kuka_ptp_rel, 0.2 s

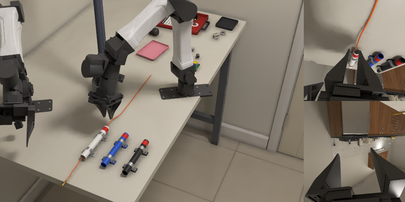R joints 3 -45 164 -10 91 -10, 355 -298 910, 95 2 -31, -8 98 -18, 75. L joints 68 5 118 36 102 31, 198 -5 845, 33 -25 -91, 57 82 -2, 23. Camera 1327 -48 1836, -76 13 -64, 17 99 1

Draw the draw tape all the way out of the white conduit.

L: PTP_REL {A1 -0.71, A2 2.48, A3 1.31, A4 -3.83, A5 0.51, A6 -0.87}
L: GRIP(19.0)
